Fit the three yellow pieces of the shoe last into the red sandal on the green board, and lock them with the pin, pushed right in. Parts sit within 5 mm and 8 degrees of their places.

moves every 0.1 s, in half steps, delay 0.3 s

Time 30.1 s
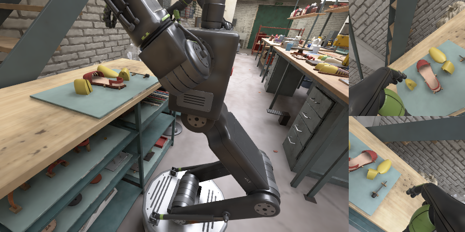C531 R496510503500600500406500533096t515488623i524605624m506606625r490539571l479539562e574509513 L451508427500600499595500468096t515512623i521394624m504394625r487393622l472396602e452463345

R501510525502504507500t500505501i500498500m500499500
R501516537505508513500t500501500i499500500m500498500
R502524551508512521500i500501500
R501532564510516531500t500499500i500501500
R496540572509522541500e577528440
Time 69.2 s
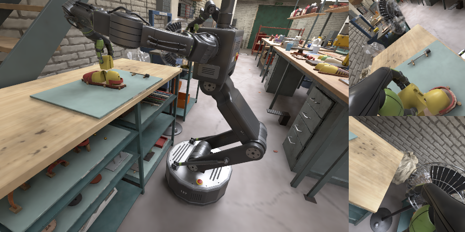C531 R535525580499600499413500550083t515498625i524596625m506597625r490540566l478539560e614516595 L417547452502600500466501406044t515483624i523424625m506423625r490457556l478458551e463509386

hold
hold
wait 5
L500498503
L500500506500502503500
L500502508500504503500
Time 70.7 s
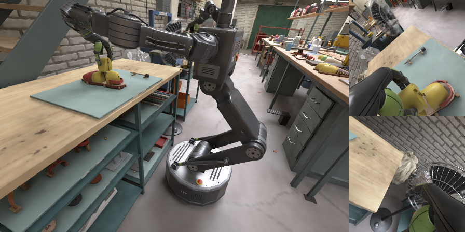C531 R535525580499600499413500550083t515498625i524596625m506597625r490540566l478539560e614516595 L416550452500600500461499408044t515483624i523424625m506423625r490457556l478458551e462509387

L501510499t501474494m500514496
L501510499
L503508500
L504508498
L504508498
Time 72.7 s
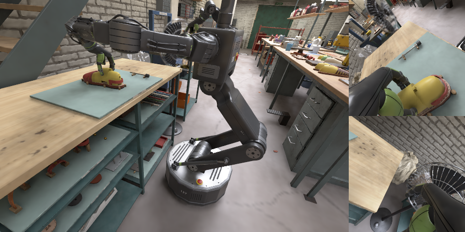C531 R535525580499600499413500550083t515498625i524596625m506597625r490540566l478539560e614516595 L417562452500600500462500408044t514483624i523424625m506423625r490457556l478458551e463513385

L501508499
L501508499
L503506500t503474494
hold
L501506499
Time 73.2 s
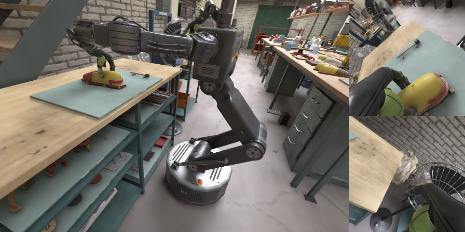C531 R535525580499600499413500550083t515498625i524596625m506597625r490540566l478539560e614516595 L417565452500600500462500408044t514483624i523424625m506423625r490457556l478458551e463514384

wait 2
L501502499t502487498i500506499m500507498
L501500499t500499500i500500501m500501500
L500498500t500502500i500498500m500498500
L501496499t500501500i500499500m500499500
L503480500t500502500i500498500m500498500
L506458505t500501500i500499500
L523440522t500510500i500491500m500491500r500502504l500501503
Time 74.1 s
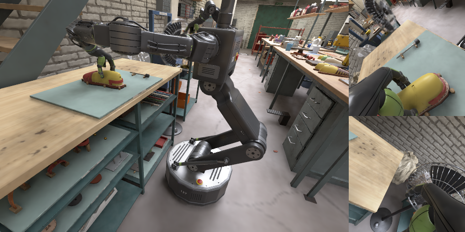C531 R535525580499600499413500550083t515498625i524596625m506597625r490540566l478539560e615516595 L417565452500600500462499408049t514485624i523422626m506421625r490457556l478458551e463514384

L541436535e506478497
L544456535t501507500r500502507l501502506e506480497
L535478530t501502500l501501503e504486498
L519492518r500500504
L507496507r500500502l500500502
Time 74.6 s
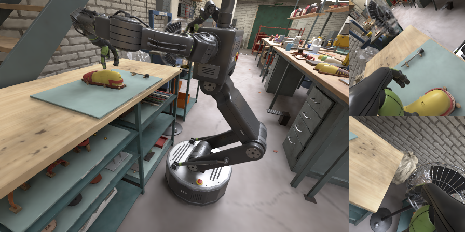C531 R535525580499600499413500550083t515498625i524596625m506597625r490540566l478539560e614516595 L423552457499600500462499408065t514494625i523414626m507413625r490459559l478459553e463511384

Lr500500502
Lr500500502
Li500499500l500500501
Lt500502500i499497500m499505499
Lt500507500i497491500m498522490l501500501
Lt500513499i494486499m499537472
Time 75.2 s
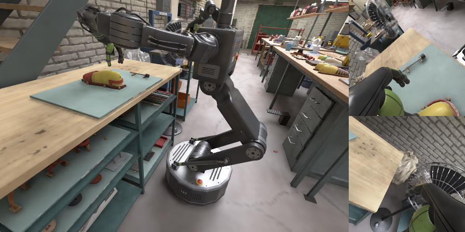C531 R535525580499600499413500550083t515498625i524596625m506597625r490540566l478539560e614516595 L427551460500600500462499408067t515495625i523413626m507412625r490459566l478460558e464509384

Lt500515499i494487499m500536460
Li495491498m503520462
L501498499t500505499
hold
Lm500501497
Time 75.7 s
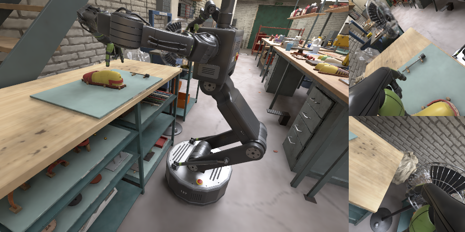C531 R535525580499600499413500550083t515498625i524596625m506597625r490540566l478539560e614516595 L427551460500600500462499408070t515511623i517396624m506455584r490459566l479460559e464509384

L504498501t500490501i500506501
L517502513501500501500t500484501i500511501m500500499
L534504528503502503500t500485501i500513501
L551508545502502504500t500488500i500513500
L564510557502502504500t500487500i500513500
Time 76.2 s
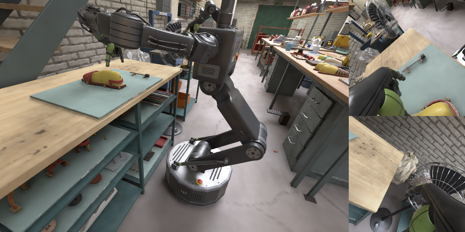C531 R535525580499600499413500550083t515498625i524596625m506597625r490540566l478539560e614516595 L427551460499600500462500408063t515506624i515399625m506457575r490459566l479460559e464509384

L573514562503504506500t500487500i500513500
L576516565505504507500t500497500i500503500e495488512
L576518565505504507500t500491499i500510500m500500498r500500499l500500499
L575520564505504507500t500498500i500505500m500501500r500501500l500501501
L569524558503502506500t500498500m500500501
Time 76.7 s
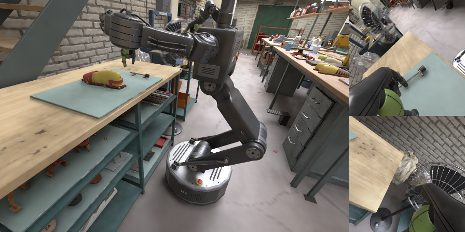C531 R535525580499600499413500550083t515498625i524596625m506597625r490540566l478539560e614516595 L443554475495600502459500409032t515485625i515420625m506456574r490459566l479460559e463510385

L561528551504502504500t500495499i500507499m500500501l500500501
L542530534503502503500t499500500i499500500
L520528516t500501500e492498517
L506516505
L503504500i500498500
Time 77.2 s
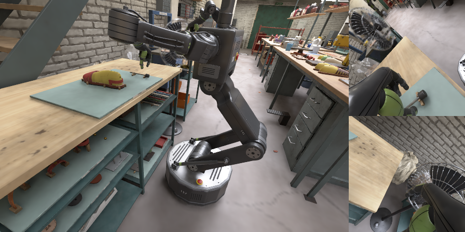C531 R535525580499600499413500550083t515498625i524596625m506597625r490540566l478539560e615516595 L462561490490599505457500410022t515479624i515428625m506457574r490460566l479461560e460507392

hold
hold
hold
hold
L498510496t500495500i500505500
L500522494
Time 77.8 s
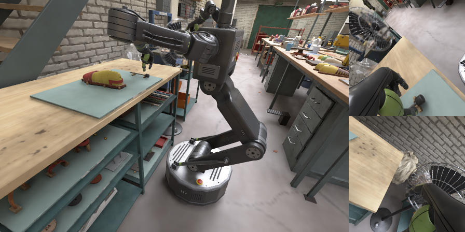C531 R535525580499600499413500550083t515498625i524596625m506597625r490540566l478539560e615516595 L463564492489599505457500410026t515482624i515424625m506457574r490460566l479461560e458507395

L501530493i500505500
L501532493t500496499i500504499
L500526497t501487497i502513497m500500497r500499498l500500498
L501520499t500498500i500503500m500499500r500499500l501500500
L501510499t501492499i501509499m500500498r500499498l500500498
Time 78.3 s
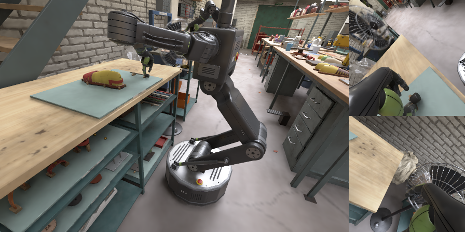C531 R535525580499600499413500550083t515498625i524596625m506597625r490540566l478539560e615516595 L463570491490599505457500410019t515477624i515429625m506457574r490460566l479461560e458508394

Lt499507502i498493502m500500502r500500501l500500501
L499500499i499494501
Lt500499500i500501500
Lt502482496i503518495m500500498r500500498l501500499
L501498499t500495500i500504500m499500500r500500501l501500500
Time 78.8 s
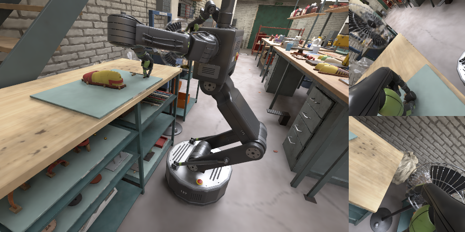C531 R535525580499600499413500550083t515498625i524596625m506597625r490540566l478539560e615516595 L463573491489599505457500410012t515472624i515434625m506457573r490459565l478461559e458510394

Lr500500501
Lt501488496i501511496m500500499r500500499l500500499
Lt503475490i504524490m501500497r500500497l500500497
L501496499t503469486i505529486
L503482497t503471488m500500497r500500497l501500497
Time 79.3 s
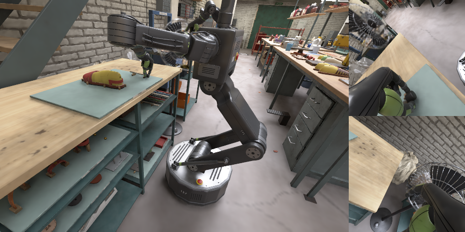C531 R535525580499600499413500550083t515498625i524596625m506597625r490540566l478539560e615516595 L463573491489599505457500410009t515470624i516436625m506457574r490460566l479461559e458511394

L507468490t503471487i504529486m500500497r500500497
L513458466m500500497l501499498e521488462
L519454441m500500497r500500497l500500498e536492438
L521464421e547510423
L522476409500500500500m500500497r500499497l500500498e559524413
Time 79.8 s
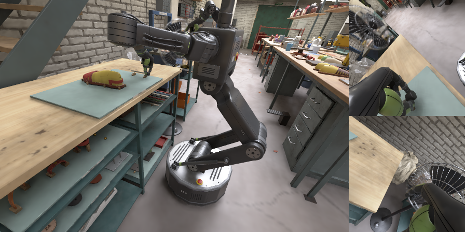C531 R535525581499600499413500550083t515498625i524596625m506597625r490540566l478539560e615516595 L464569489490599505457500410005t515467623i517438624m506456569r490460561l479461555e459510393

L520484404
L519490403500500500500t505471487m500500497
L516494403499498501500m500499498r499499499l500499499
L515496402499498501500
L512498402
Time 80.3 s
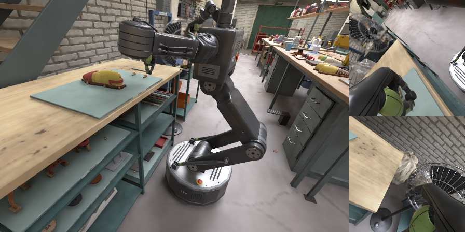C531 R535525580499600499413500550083t515498625i524596625m506597625r490540566l478539560e615516595 L470562467489599506457501410005t515467623i517438624m507456565r491459558l479460552e473513372

L506500405m500499499r500499499l500499499
L497502410
L487502420499498499500e566542479
L482504443e539530490
L482504464
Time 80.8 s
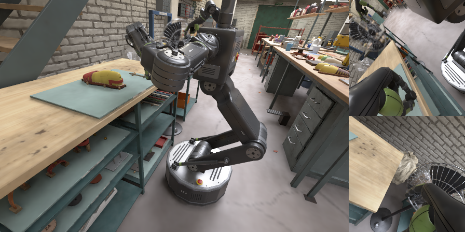C531 R535525580499600499413500550083t515498625i524596625m506597625r490540566l478539560e615516595 L473561441488599507458501409005t515467623i517438624m507455563r490458556l478459551e498528354

L488502483497500500500
hold
L497498500
hold
Lt506471487r500499500
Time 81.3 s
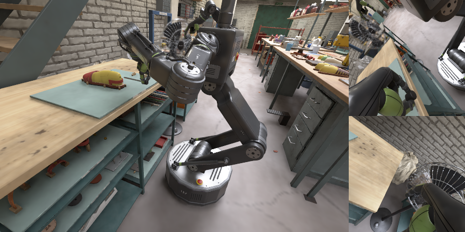C531 R535525580499600499413500550083t515498625i524596625m506597625r490540566l478539560e615516595 L470562429488599506459500409006t515467623i517438624m507455562r490458556l478458551e508535352

L496500504500498500500
L492500509500494500500
L489500509499494501500
L490500507499494501500
L490500507
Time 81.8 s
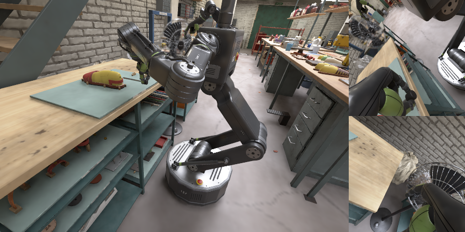C531 R535525580499600499413500550083t515498625i524596625m506597625r490540566l478539560e615516595 L469562430487599506460500408006t516467623i517438624m507455562r490457556l478458551e508535352

L492502506501496501500
L490502505
L490502505
L489500506
L489500506
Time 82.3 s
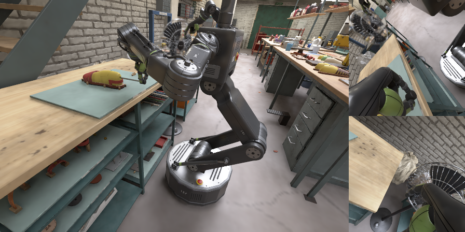C531 R535525580499600499413500550083t515498625i524596625m506597625r490540566l478539560e615516595 L467563431486599505464500407006t516467623i517438624m507455562r490457556l478458551e506533352

L487500505
L485500505
L482498505
L480498506
L486500506t500479490i503519491
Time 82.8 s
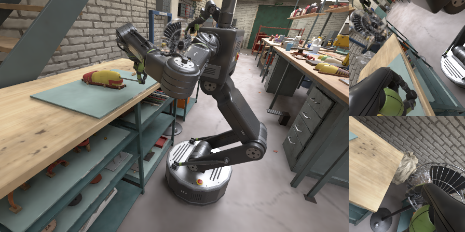C531 R535525580499600499413500550083t515498625i524596625m506597625r490540566l478539560e615516595 L465563432487599505464500407006t518467623i517438624m507455562r490457556l478458551e504532352

L490500505
Lt496505504i498493504m500502512r500503510l501503509
Lt497504504i499494504
Lt497502503i499497503
Lt499497501i500502501
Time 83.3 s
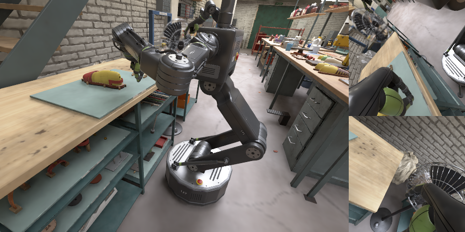C531 R535525580499600499413500550083t515498625i524596625m506597625r490540566l478539560e615516595 L461563434486599505464500407000t518457621i517448622m507455563r490457556l478459551e501530353

Li500505500
Lt500495499i501506499
Lt501483493i503518493m500500498r500500498l500499498
Lt503471486i506528485m500500497r500500497l501500497
Lt502480492i504520491m500500497r500500497l501500497
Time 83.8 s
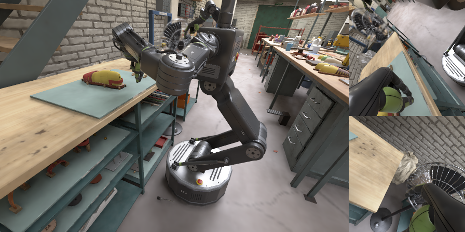C531 R535525580499600499413500550083t515498625i524596625m506597625r490540566l478539560e615516595 L461563434486599505464500407000t515459625i516446626m507457574r490460566l479461560e501530353

Lt501490496i502510496m500500497r500500497l501500497
Lt501497498i501502499m500500497r500500497
Lt501498498i501502499m500500497r500500497l500500498
Li501502499m500500497r500499498l500499498
Lm500499498l500499499 B497498498
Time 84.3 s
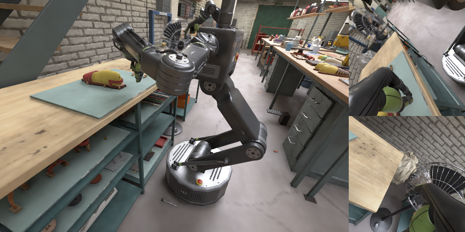C531 R535525580499600499413500550083t515498625i524596625m506597625r490540566l478539560e615516595 L461563434486599505464500407000t514457624i517447626m507457570r490460562l479461555e501530353

Ll500499500 B488491493
Lm500500501 B475482487
Lr499499501l500500501 B463474481
B457470477
B456469476
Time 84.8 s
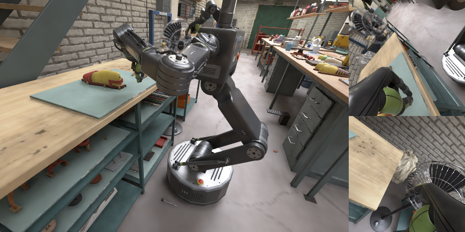C531 R538525581500600499414500551083t515498625i524596625m506597625r490540566l479539560e618516595 L463564435487599505463500407000t515458623i517446625m507456567r490459560l479460554e503530354

B460472479
B468478484
Li500503499 B481487490
hold
L489504500
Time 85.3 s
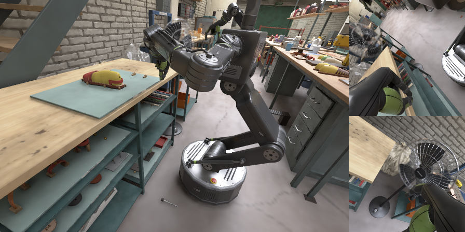C531 R578525585498600499418499558083t515498625i524596625m506597625r490540566l478539560e655516593 L491562446486599506456499410000t515458623i517446625m507456568r490458561l479460555e520530362

hold
hold
hold
hold
hold
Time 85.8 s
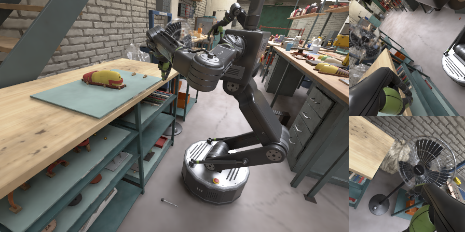C531 R580525585500600499419500559083t515498625i524596625m506597625r490540566l479539560e662516592 L491563447487599506455500411000t515458623i517446625m507456568r490458561l479460555e523530363

hold
hold
hold
L502508507t500498500i500502500
L506522514t500506501i499494501m500500502r500501501l500500502
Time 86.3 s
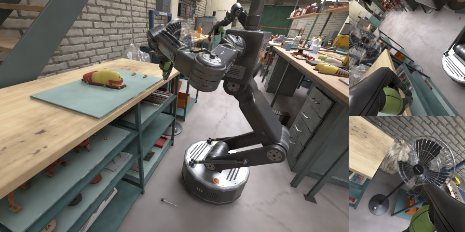C531 R582525585499600499419500559083t515498625i524596625m506597625r490540566l478539560e663516592 L493563447487599506455500411000t515458623i517446625m507456568r490458561l479460555e524530363

L511540526t500518501i498483501m500500505r500502503l500501504
L517560538t500524500i498478500m500500506r500501505
L523582546m500501503
L527598550m500500502l501500501
L534606545
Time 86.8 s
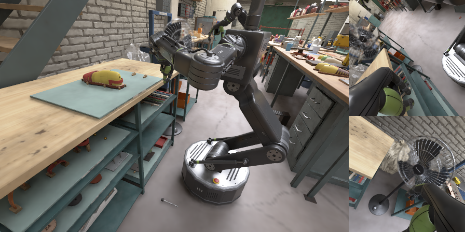C531 R582525585499600499419500559083t515498625i524596625m506597625r490540566l478539560e663516592 L495572453487599506455500411014t514473624i515432627m507456573r490460564l478461558e522529364

L537608537t501500501
L541610527
L543612515500500503500
Re500498500 L543614507i500501500e455520543
L543614501e459536544
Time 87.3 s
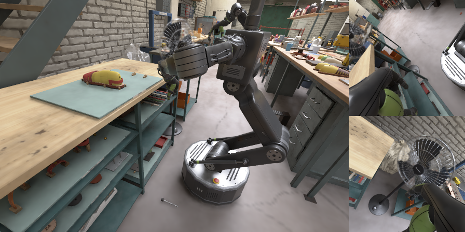C531 R582525585499600499419500559083t515498625i524596625m506597625r490540566l478539560e663516592 L504597463487599506455500411028t515483624i515423626m507457574r490460566l479461559e513525370

L546616494e468550541
L544612491
L538604489500496500500
L529594489500492500500
L510576490499476499500
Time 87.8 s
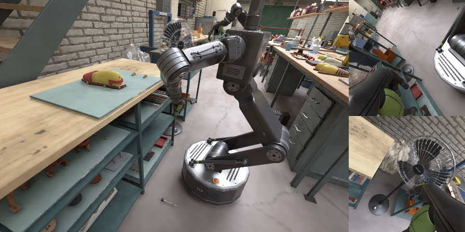C531 R582525585499600499419500559083t515498625i524596625m506597625r490540566l479539560e663516592 L516629463487599506455499411026t515482625i515424626m507457574r490460566l479461559e500532381

L487558493500456497500e540558483
L473546494498444496500e547552478
L466540496498440496500
L463538490498438496500
L464536486498438496500
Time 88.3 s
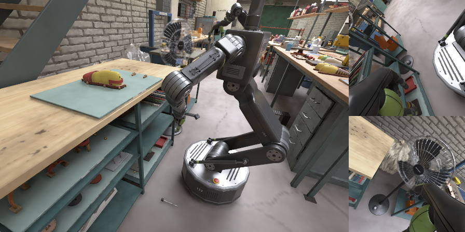C531 R582525585499600499419500559083t515498625i524596625m506597625r490540566l479539560e663516592 L518650462488599502477499403026t515482625i515424626m507457574r490460566l479461559e505550383

L464534483500438494500
L465532481501438496500
L467530477501438496500
L469530474501438496500
L469530471503438497500
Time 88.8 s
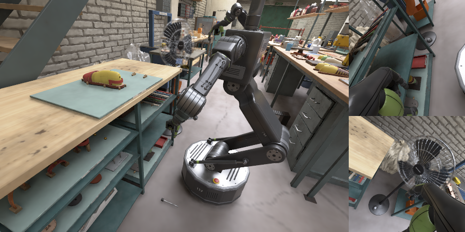C531 R582525585499600499419500559083t515498625i524596625m506597625r490540566l479539560e663516592 L509661458495600496535498406026t515482625i515424626m507457574r490460566l479461559e518563379

L472530469503438497500
L476530467504438496500
L479528467504440496500
L482528464503440497500
L483530462504440498500
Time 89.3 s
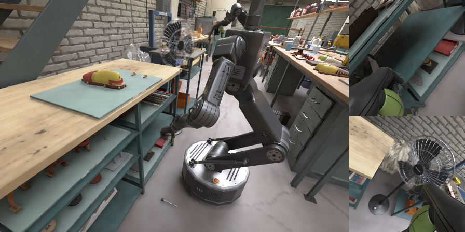C531 R582525585499600499419500559083t515498625i524596625m506597625r490540566l478539560e663516592 L501669451502600497581497441026t515482625i515424626m507457574r490460566l479461559e533573378

L487530461504440498500
L489530459504438498500e542532525
L493530461504438501500e539530528
L494530462504440501500
L497530462504440501500
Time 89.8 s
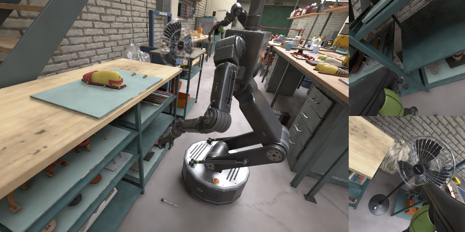C531 R582525585499600499419500559083t515498625i524596625m506597625r490540566l478539560e663516592 L496677441505600503600495496026t515482625i515424626m507457574r490460566l479461559e547582383

L501532463504440501500
L506534464506440503500
L507536466506440503500
L507536469503442503500e515524549
L510536474503444503500e505522548
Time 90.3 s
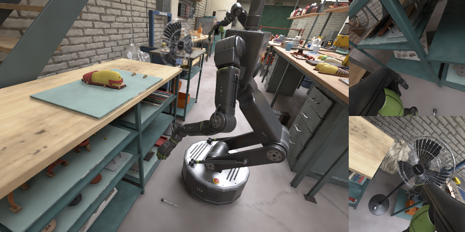C531 R582525585499600499419500559083t515498625i524596625m506597625r490540566l479539560e663516592 L496686430501599510586494551026t515482625i515424626m507457574r490460566l479461559e558590392

L509534481503452503500
L508532486501462501500
L504526493501476501500
L500520500500488500500
L499512501
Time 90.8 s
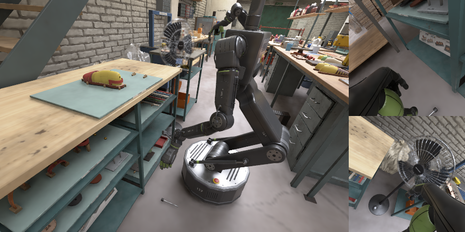C531 R582525585499600499419500559083t515498625i524596625m506597625r490540566l479539560e663516592 L497696423492599513550493586026t515482625i515424626m507457574r490460566l479461559e562596405

hold
L500500500500500500500
hold
L499500499
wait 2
R497504500 L500504500
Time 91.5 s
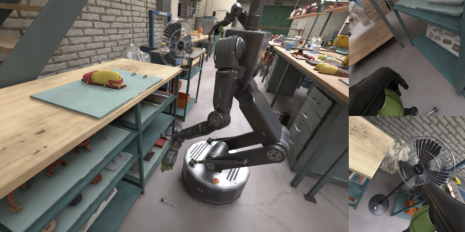C531 R582525585499600499419500559083t515498625i524596625m506597625r490540566l478539560e663516592 L498700423491599512542493590026t515482625i515424626m507457574r490460566l479461559e560598411

R497512500e500514500 L500512500e500512500
R499520499e499524501 L500522500e501524499
R499528499e499532501 L499528499e503532497
R497532500e499536501 L499534499e501536499
R497540500e500540500 L500542500e499540501
R497546500e504544498 L499548501e496542504
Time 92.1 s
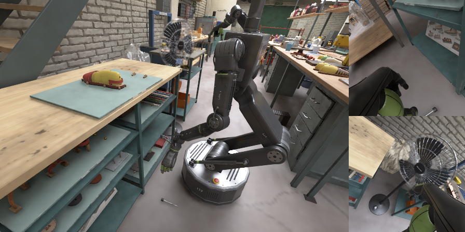C531 R582529585499600499419500559083t515498625i524596625m506597625r490540566l478539560e663519592 L498704423491599512542493590026t515482625i515424626m507457574r490460566l479461559e560601411

R497550500e506546497 L499550501e495544506
R497546500e504544498 L499546501e496542504
R499540499e500542500 L500542500e499540501
R499538499e500540500 L499540499e500540500
R497538500e499540501 L499538499e503540497
